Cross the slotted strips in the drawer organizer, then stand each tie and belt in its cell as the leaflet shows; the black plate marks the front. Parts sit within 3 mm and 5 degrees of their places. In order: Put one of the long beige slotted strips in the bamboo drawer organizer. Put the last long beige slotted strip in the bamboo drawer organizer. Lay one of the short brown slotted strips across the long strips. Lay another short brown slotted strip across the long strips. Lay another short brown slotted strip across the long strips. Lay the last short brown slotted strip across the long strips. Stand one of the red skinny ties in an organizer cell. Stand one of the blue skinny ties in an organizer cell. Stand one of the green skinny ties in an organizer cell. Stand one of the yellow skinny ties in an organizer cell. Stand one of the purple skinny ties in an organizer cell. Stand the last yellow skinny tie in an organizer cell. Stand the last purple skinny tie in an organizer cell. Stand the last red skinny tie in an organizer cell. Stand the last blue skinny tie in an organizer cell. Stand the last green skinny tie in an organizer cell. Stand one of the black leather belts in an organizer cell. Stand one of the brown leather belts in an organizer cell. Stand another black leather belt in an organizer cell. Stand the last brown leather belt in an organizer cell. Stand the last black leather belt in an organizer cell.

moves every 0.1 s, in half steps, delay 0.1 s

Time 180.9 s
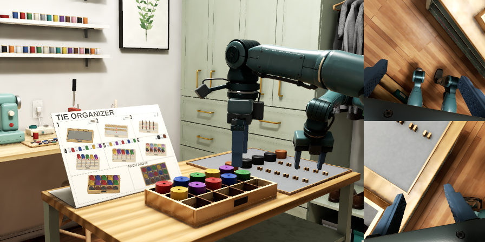C509 R601585562504591542600500492060e645526599 L531551459499600500524500597110e580509403

hold
R498500522502494500508
R497500547504488502500
R496500577506482503500
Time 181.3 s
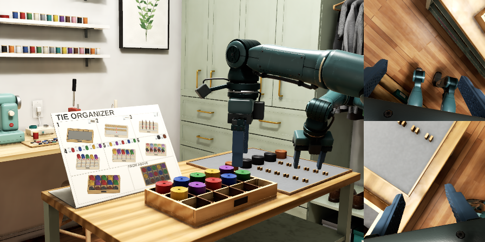C509 R601585565502590543600500495067e646527599 L531551458499600500524500597110e580509403

R496500597508476503500
R495500607508474503500
R493500607511472505500
R493500607511472505500
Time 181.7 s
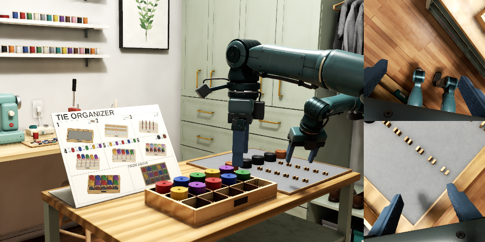C509 R600585586492588547599503513068e662534605 L531551459499600500524500597110e580509403

R493500609511472505500
R493500609511472505500
R491500607511470505500
R491498607511470505500
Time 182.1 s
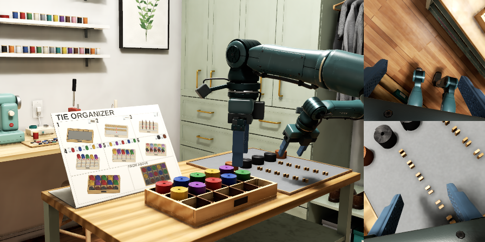C509 R598585609478584550594504534068e679543607 L531551459499600500524500597110e580509403

R493498607511472505500
R493500607511472505500
R490500605511470505500
R490500605511470505500
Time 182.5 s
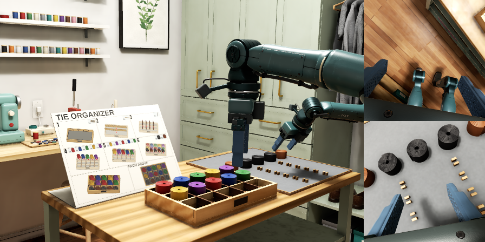C509 R596585632465579550585504553068e690549605 L531551459499600500524500597110e580509403

R490498605511472505500
R490498605509472505500
R490500603509472505500
R491504593509474505500
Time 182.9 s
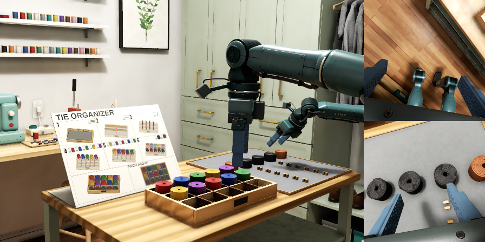C509 R594585655452575546571502570068e692550605 L531551458499600500524500597110e580509403

R492512579509478505500
R493524549504488504500
R494534521502494502500
R496528504
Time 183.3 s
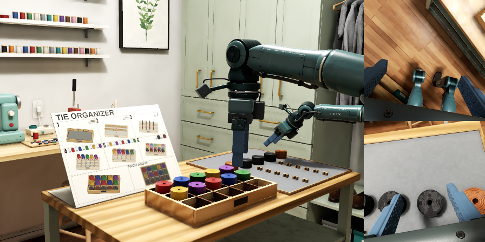C509 R593589670445571543561500579068e688549606 L531551459499600500524500597110e580509403

R498518500
hold
hold
hold
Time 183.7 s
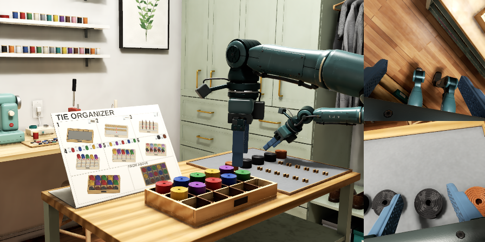C509 R592593670444571543561500579068e687549606 L531551459499600500524500597110e580509403

hold
hold
R498500500
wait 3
R502514502
R502526502502502502500
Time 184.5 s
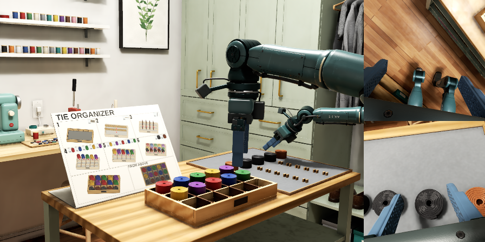C509 R592593670444571543561501579068e687549606 L531551459499600500524500597110e580509403

R502530502
R502524502
R502514500
hold
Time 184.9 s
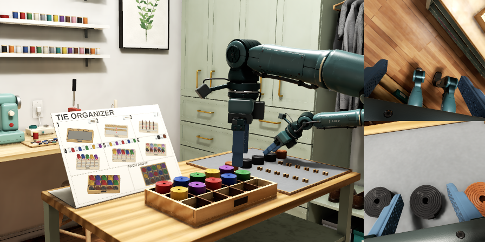C509 R593599670444570544562500579068e687549606 L531551459499600500524500597110e580509403

hold
R500500500500500500478
hold
hold
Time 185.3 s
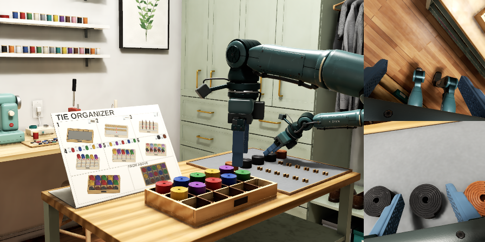C509 R593599670444570544562500579061e687549606 L531551459499600500524500597110e580509403

hold
hold
hold
R500500500500500500495
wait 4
R500478500
R498452498
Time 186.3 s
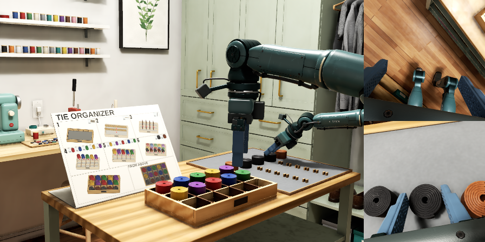C509 R593599670444570544562500579051e687549606 L531551459499600500524500597110e580509403

R493424487
R483412472500496500500
R466434443500494500500
R452468418500490500500
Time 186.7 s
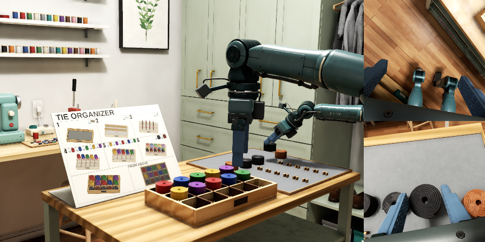C509 R591585667443570543561500579051e688548606 L531551459499600500524500597110e580509403

R444488405500488500500
R442496401500488500500
R442500401498490500500
R442500401498488500500
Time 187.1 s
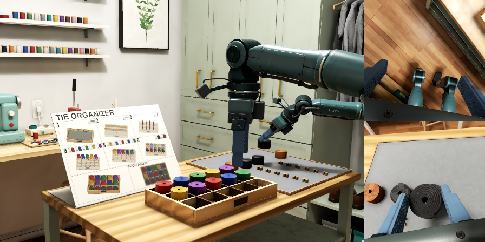C509 R580580648440570539554500584051e686547606 L531551459499600500524500597110e580509403

R442500401500488500500
R444500401500488500500e458482502
R442498401500488500500e452478501
R442498403500488500500e444478500
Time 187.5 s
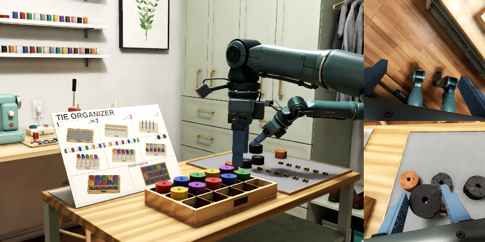C509 R569581628438570534548500588051e678545607 L531551459499600500524500597110e580508403

R444500403500488500500
R444498401500488500500
R444498401500488500500
R442498401500488500500
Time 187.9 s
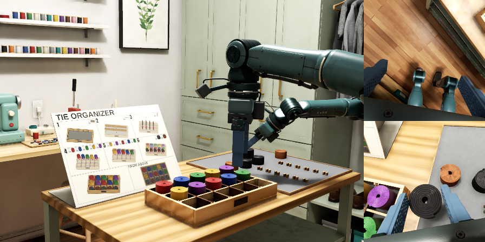C509 R556580604435571528539500592051e665541606 L531551459499600500524500597110e580509403

R444500401500488500500e426478481
R444500401500490500500e423474475
R444498401500490502500
R444500401500488500500
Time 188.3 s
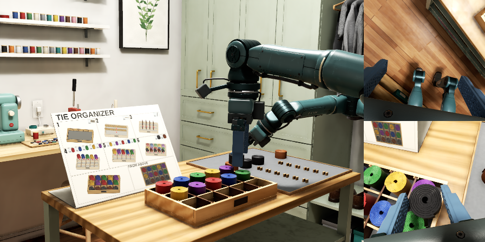C509 R544580582433571522531500595051e649536602 L531551459499600500524500597110e580509403

R444500403500488500500
R444498401500488500500e425486455
R444498401500488502500e427486449
R444496401500488502500
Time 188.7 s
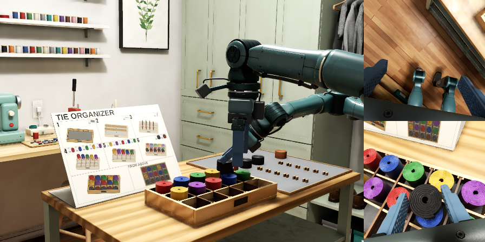C509 R532581561431571516523500597051e632534594 L531551459499600500524500597110e580509403

R444500401500488500500
R444498401500488500500
R444498401500488500500
R446498403500488502500e440500426
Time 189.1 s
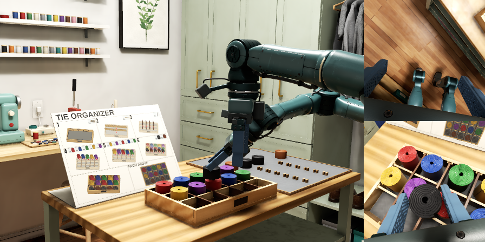C509 R520580539430571510515500599051e617533581 L531551459499600500524500597110e581509403

R448502407498490502500e448500425
R453506414500490500500
R468520443
R483532472500496502500
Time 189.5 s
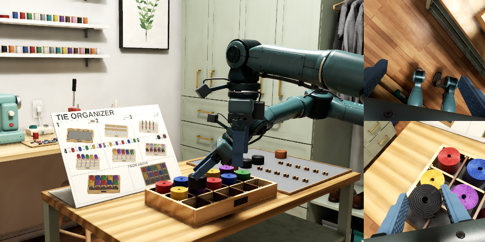C509 R509581518430571505507500600051e605534564 L531551458499600500524500597110e581509403

R493532493
R498520500
hold
R502502502
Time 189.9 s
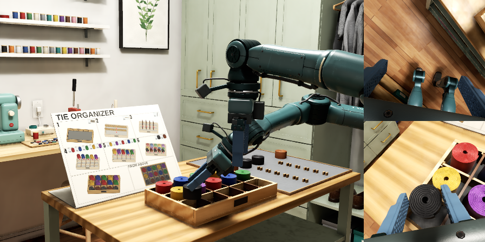C509 R506587515429570503505500600051e603538561 L531551459499600500524500597110e581509403

hold
R500500500
R502502498
R509514493
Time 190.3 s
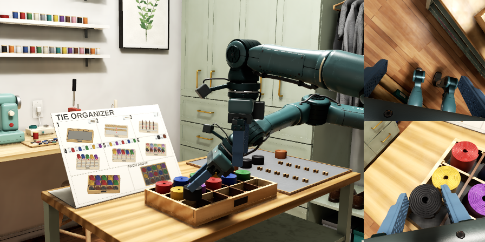C509 R506587515429570503505500600051e603538561 L531551459499600500524500597110e581509403

R517528490500500498500
R513542493
R506548495
R502540498
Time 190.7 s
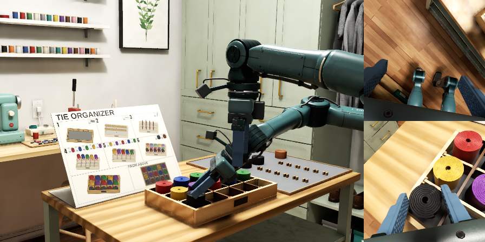C509 R509593513429571503505500600051e603540561 L531551458499600500524500597110e581509403

R500526500
R500512500
hold
hold
